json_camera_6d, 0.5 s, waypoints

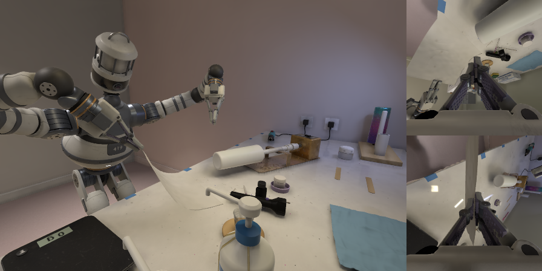R -196 28 543, 54 61 58, 62 -76 20, 1. L 39 -66 751, -7 93 -37, 99 3 -11, 0. Camera 337, 1 -97 -23
{"right": {"position": [-0.196, 0.028, 0.543], "rotation": [-0.563, -0.251, 0.787, 0.623, -0.755, 0.205], "gripper": 0.001}, "left": {"position": [0.039, -0.066, 0.751], "rotation": [0.087, 0.377, 0.922, 0.994, 0.034, -0.108], "gripper": 0.000}}

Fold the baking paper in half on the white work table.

{"right": {"position": [-0.143, -0.072, 0.537], "rotation": [-0.750, -0.229, 0.621, 0.597, -0.639, 0.485], "gripper": 0.000}, "left": {"position": [0.039, -0.065, 0.751], "rotation": [0.079, 0.377, 0.923, 0.994, 0.036, -0.100], "gripper": 0.000}}
